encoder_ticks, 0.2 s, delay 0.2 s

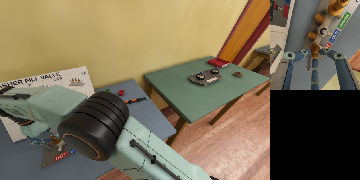R joints -53 41 59 -7 76 -127, 378 492 1034, -1 0 -100, -100 -1 1, 27, tips 0 -21 146, 19 11 146, -19 11 147. Torso joints 260. Base. Camera 53 182 1516, 70 -25 -67, -33 -94 0
1451,2511,2714,1971,2911,603,27,0,-21,146,19,11,146,-19,11,147,260,0,0,2048

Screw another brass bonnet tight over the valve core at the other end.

1450,2510,2716,1971,2908,149,19,0,-17,146,15,9,146,-14,8,147,260,0,0,2048
